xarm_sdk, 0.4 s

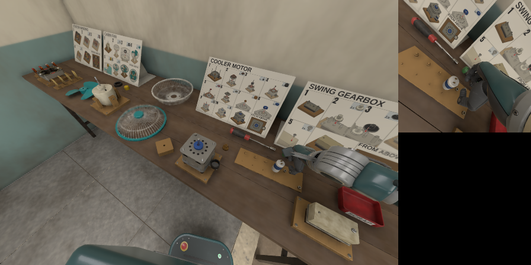R 445 -281 69, -1 1 -100, 99 -16 -1, 11, tips 17 29 106, 18 65 108, 6 44 74, -10 40 66, -21 39 60. Base. Camera 128 11 560, 63 14 -76, 20 -98 0
arm.set_servo_cartesian([445.0, -280.5, 69.0, -179.5, -0.3, 80.5])
arm.set_gripper_position(97)
arm.move_thumb(17.4, 28.5, 106.1)
arm.move_index(17.8, 65.2, 108.0)
arm.move_middle(6.1, 43.7, 73.9)
arm.move_ring(-9.8, 40.2, 66.2)
arm.move_little(-21.1, 38.8, 59.8)
base.move(0.0, 0.0, 0.0)

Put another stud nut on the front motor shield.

arm.set_servo_cartesian([443.0, -295.8, 47.3, -179.9, -0.5, 81.0])
arm.set_gripper_position(95)
arm.move_thumb(17.3, 28.7, 106.9)
arm.move_index(17.7, 65.2, 108.0)
arm.move_middle(6.1, 43.9, 73.3)
arm.move_ring(-9.9, 40.3, 65.5)
arm.move_little(-20.9, 38.7, 59.9)
base.move(0.0, -0.2, 0.0)
